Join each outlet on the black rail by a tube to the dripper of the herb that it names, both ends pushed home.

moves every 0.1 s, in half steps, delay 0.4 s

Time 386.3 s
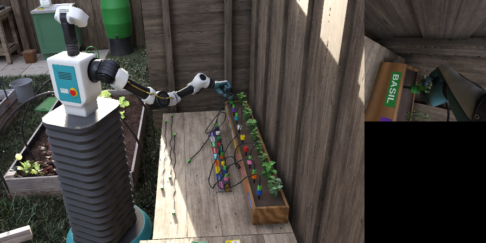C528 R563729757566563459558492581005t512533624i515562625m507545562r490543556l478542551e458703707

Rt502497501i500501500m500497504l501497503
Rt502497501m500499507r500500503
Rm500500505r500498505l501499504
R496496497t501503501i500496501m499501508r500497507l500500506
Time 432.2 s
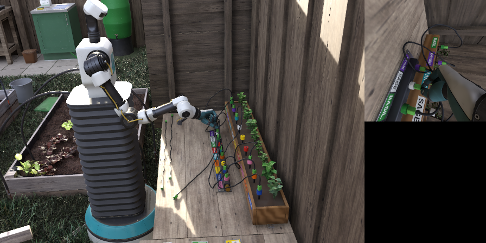C528 R536745692570564470540500592000t513541624i517556627m506544563r490542556l478542551e417725695

Rt501513496i502485495
Rt502516495i503483494
Rt502518493i503481492
Rt502519493i504480492
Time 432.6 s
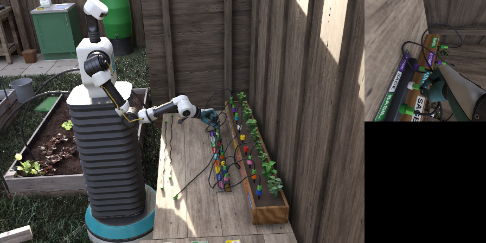C528 R537744693570565469540500592000t515540625i516555626m506545563r490543556l478542551e418724696

Rt502521492i504478491
Rt502522491i504477490
Rt502523491i504476490
hold
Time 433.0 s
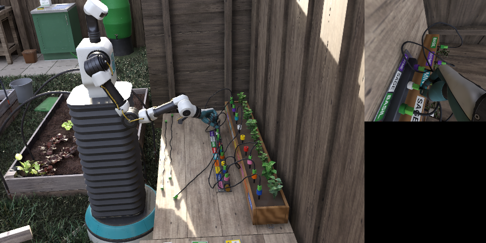C528 R537744693570564469540500592000t515540625i516555626m506545563r489543556l478542551e418724696

hold
Rt501519493i502480492
Rt500516495i501484494
Rt501514495i502486495
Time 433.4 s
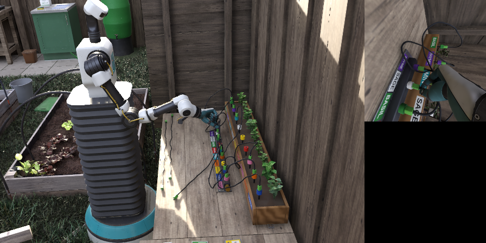C528 R537744693570564469540500592000t516540625i518555627m506545563r489543556l478542551e418724696

R497496504t501506497i501493497m500499503r500500502l501499502
R497498504t500495499i499503499m500499506r501499504l500499503
Rt500490499i499509499m500499509r501498508l501498507
R489494506t499490499i499510499
